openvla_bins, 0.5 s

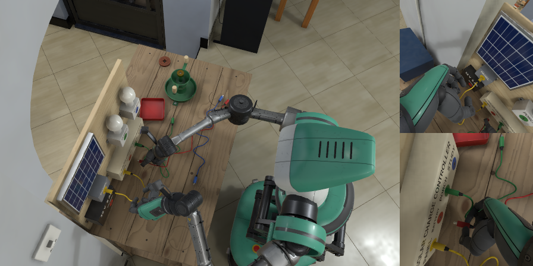R -233 127 1444, -66 64 40, 24 -33 91, 2, tips 17 34 106, 19 57 109, 7 45 64, -10 43 57, -21 42 52. L -192 194 1122, -42 -35 84, 68 -73 4, 13, tips 17 -28 107, 17 -67 108, 6 -43 74, -10 -40 66, -21 -39 59. Base. Camera 1423, 4 -43 -90

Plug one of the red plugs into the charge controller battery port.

107 121 130 129 127 134 1 128 130 127 129 127 127 128 127 129 128 128 129 128 128 128 128 128 128 128 128 128 33 128 128 128 128 128 128 128 128 128 128 128 128 128 128 128 128 128 128
